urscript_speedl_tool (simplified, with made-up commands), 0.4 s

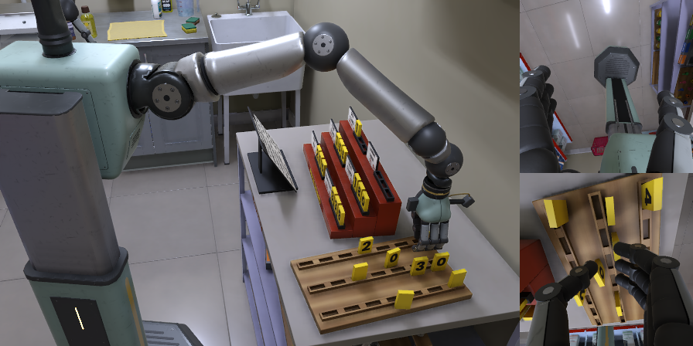R 392 767 809, 0 100 0, 13 0 -99, 20, tips 0 -20 145, 23 18 147, 0 18 147, -23 18 147. L -554 456 1288, 0 100 0, 100 0 -9, 126, tips 0 76 145, 23 -74 147, 0 -74 147, -23 -74 147. Base. Camera 890, 0 57 82, 100 0 0

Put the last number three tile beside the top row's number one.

right: speedl(in_tool([0.000, 0.032, 0.040, 0.00, 0.00, -0.07]), a=5)
right: rq_move(214)
right: set_thumb([0.000, 0.000, 0.000])
right: set_index([0.000, 0.000, 0.000])
right: set_middle([0.000, 0.000, 0.000])
right: set_ring([0.000, 0.000, 0.000])
left: speedl(in_tool([0.001, 0.000, 0.000, 0.00, 0.00, 0.00]), a=5)
left: rq_move(0)
left: set_thumb([0.000, 0.000, 0.000])
left: set_index([0.000, 0.000, 0.000])
left: set_middle([0.000, 0.000, 0.000])
left: set_ring([0.000, 0.000, 0.000])
set_base([0.000, 0.000, 0.000])
